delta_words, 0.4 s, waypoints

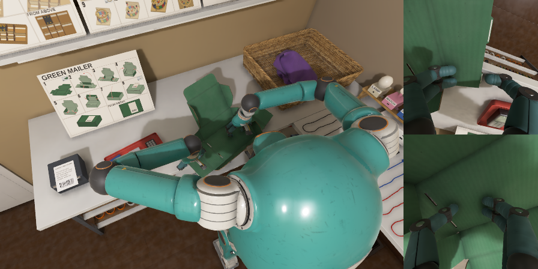R 180 917 641, -9 99 11, -93 -4 -35, 43, tips 0 -32 144, 12 28 146, -12 28 146. L -35 934 489, -4 97 24, -75 13 -65, 46, tips 0 32 128, 12 -31 130, -12 -31 131. Base. Camera 936, 1 83 56, 100 -2 0

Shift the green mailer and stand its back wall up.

R left 1 down 15 tipnear 1 tipleft 1 close 3t500502501i500500501m500500500 L right 6 down 5 away 8 tipaway 0 open 1t500501503i500500500m500500500 B500500500
